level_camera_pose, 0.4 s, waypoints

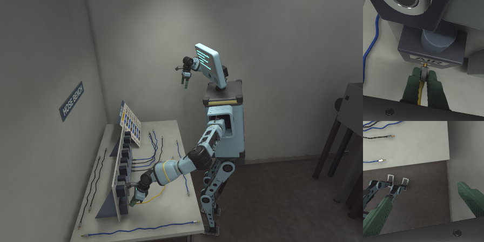R 28 656 1831, -15 99 -4, -24 0 97, 110. L -272 1015 858, -50 86 -8, -15 1 99, 14. Base. Camera 1085, 0 49 87, 100 -1 0
R507664708485599496476500597110 L432754464450586492485501599014 B500500500

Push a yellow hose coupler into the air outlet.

L428753464447584491485501599000
